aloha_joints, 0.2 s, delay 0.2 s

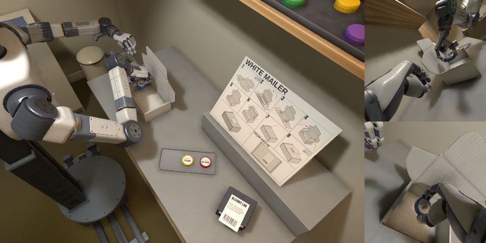R joints 40 8 -60 104 6 -99 63, 510 34 110, 0 -1 -100, 100 -4 0, 45, tips 14 15 124, 24 75 125, 7 75 125, -10 42 56, -22 42 51. L joints 35 52 -43 75 141 -60 -92, 568 240 134, 19 -61 -77, -23 73 -64, 3, tips 15 -38 124, 23 -56 125, 7 -56 125, -10 -40 66, -22 -39 59. Torso joints 745. Base. Camera 192 -782 997, 33 46 -82, 82 -57 0
[0.616, 0.909, -0.754, 1.302, 2.457, -1.050, -1.613, 0.03, 0.015, -0.038, 0.124, 0.023, -0.056, 0.125, 0.007, -0.056, 0.125, -0.010, -0.040, 0.066, -0.022, -0.039, 0.059, 0.698, 0.140, -1.053, 1.807, 0.102, -1.736, 1.097, 0.47, 0.014, 0.015, 0.124, 0.024, 0.075, 0.125, 0.007, 0.075, 0.125, -0.010, 0.042, 0.056, -0.022, 0.042, 0.051, 0.745, 0.000, 0.000, 0.000]

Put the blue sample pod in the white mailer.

[0.616, 0.909, -0.753, 1.302, 2.458, -1.051, -1.613, 0.04, 0.015, -0.037, 0.124, 0.023, -0.056, 0.125, 0.007, -0.056, 0.125, -0.010, -0.040, 0.067, -0.021, -0.039, 0.059, 0.628, 0.103, -1.118, 1.640, 0.018, -1.561, 1.157, 0.32, 0.016, 0.030, 0.122, 0.023, 0.067, 0.124, 0.007, 0.067, 0.123, -0.010, 0.041, 0.057, -0.022, 0.042, 0.050, 0.745, 0.000, 0.000, 0.000]
